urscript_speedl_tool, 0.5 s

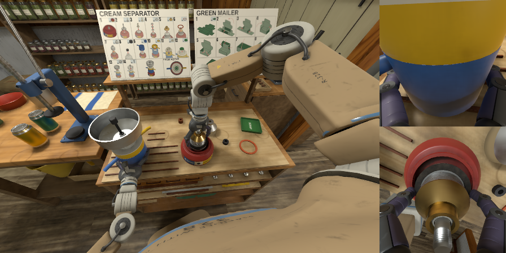R 39 489 368, 0 100 0, 86 0 51, 90, tips 0 -53 146, 0 53 147. L -281 553 329, -25 18 95, 97 0 26, 126, tips 0 73 146, 0 -72 146. Base. Head -24 47. Camera 605, 0 73 68, 100 0 0

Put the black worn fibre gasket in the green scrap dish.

speedl(in_tool([-0.001, 0.000, -0.137, 0.00, 0.02, 0.18]), a=5) # right
rq_move(103) # right
set_thumb([0.000, 0.000, 0.000]) # right
set_index([0.000, 0.000, 0.000]) # right
speedl(in_tool([0.000, 0.000, 0.000, 0.00, 0.00, 0.00]), a=5) # left
rq_move(25) # left
set_thumb([0.000, 0.000, 0.000]) # left
set_index([0.000, 0.000, 0.000]) # left
set_base([0.000, 0.000, 0.000])
set_head([0.00, 0.00])
